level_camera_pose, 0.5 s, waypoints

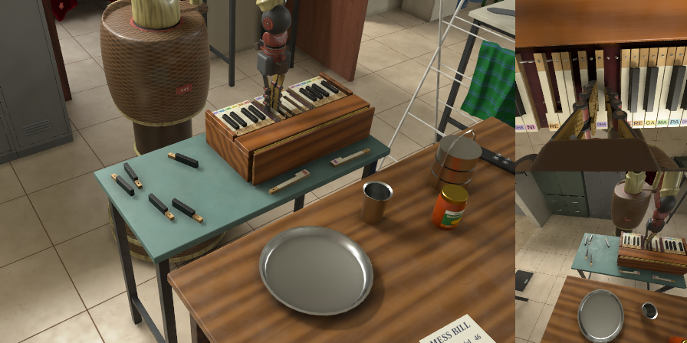R 78 849 1359, 0 100 -1, -82 0 -58, 11. Base. Camera 975, 3 64 77, 100 -4 0
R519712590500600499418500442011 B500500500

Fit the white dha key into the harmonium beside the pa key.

R519712590500600499418500442026
